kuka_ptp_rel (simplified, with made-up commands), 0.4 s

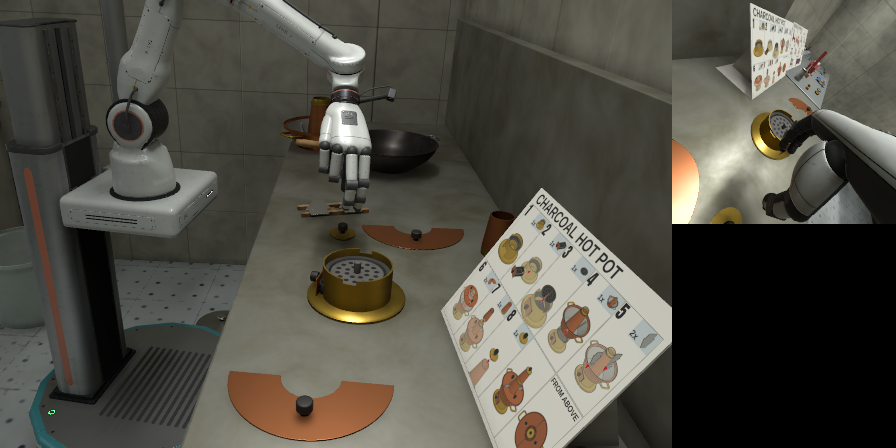R joints -6 14 108 -63 74 80, 589 -78 154, -7 -2 -100, 27 -96 0, 86, tips 21 13 176, 34 120 178, 9 120 178, -14 57 93, -31 55 85. Torso joints 475. Base. Camera 722 -1215 593, -13 90 -41, 99 16 4

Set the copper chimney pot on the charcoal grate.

PTP_REL {A1 -10.00, A2 -4.71, A3 3.92, A4 2.32, A5 -0.77, A6 -6.08}
GRIP(86.1)
